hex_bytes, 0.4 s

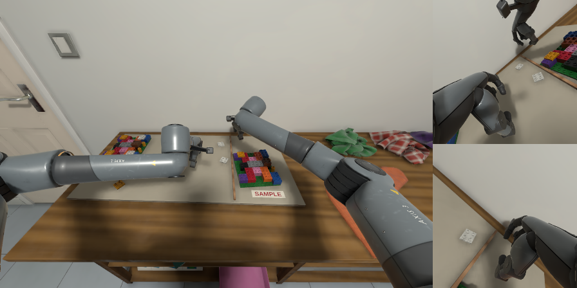R 108 425 627, -1 100 4, -8 -4 100, 22, tips 17 20 108, 26 73 109, 6 44 75, -13 40 66. L -81 414 446, 1 99 11, -6 11 -99, 23, tips 17 -19 108, 26 -74 109, 6 -43 75, -13 -40 66. Base. Head 3 38. Camera 504, 0 61 79, 100 0 0

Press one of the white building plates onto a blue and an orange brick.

B848729127D87FD7FBC658008008008008008008008008008008008003739697E279A82D99AC6A8018088007FE7E3800800800800800800800800800800800800
